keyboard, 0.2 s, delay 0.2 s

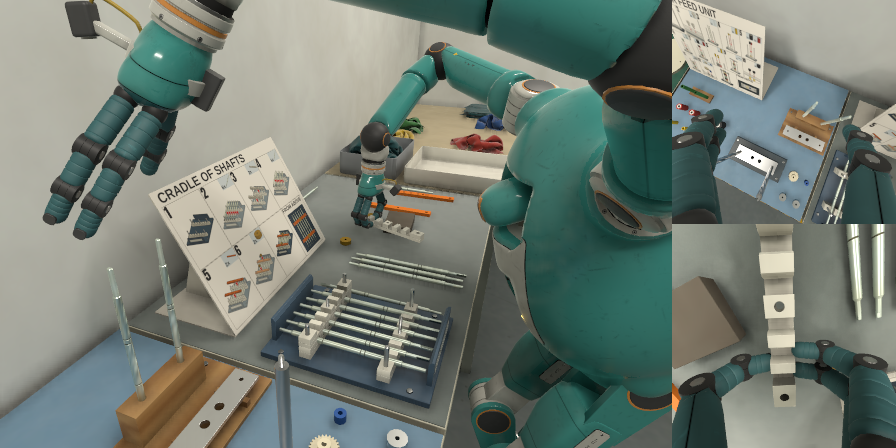R 95 511 1059, -1 100 0, -60 0 -80, 16, tips 0 -18 129, 12 15 130, -12 15 130. L -196 144 379, -51 86 -4, 1 5 100, 126, tips 0 75 146, 12 -74 146, -12 -74 146. Base. Camera 554, 0 43 90, 100 -1 0

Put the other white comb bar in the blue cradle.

R> d5 r35 s42 e8 x15
